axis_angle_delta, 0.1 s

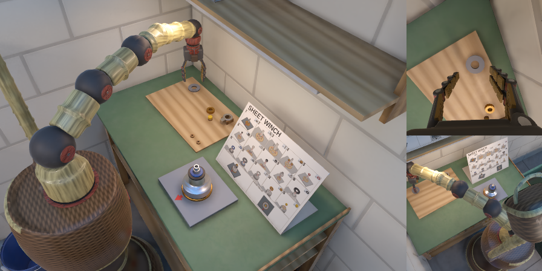R 739 472 91, 0 2 -100, 95 -32 -1, 82. Base. Camera 128 -777 1104, 33 61 -72, 88 -47 0

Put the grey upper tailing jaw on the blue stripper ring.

position: 0.6 1.1 -2.1; rotation: 0.77 -0.64 -0.01 0.6
base: 0.0 0.0 0.0
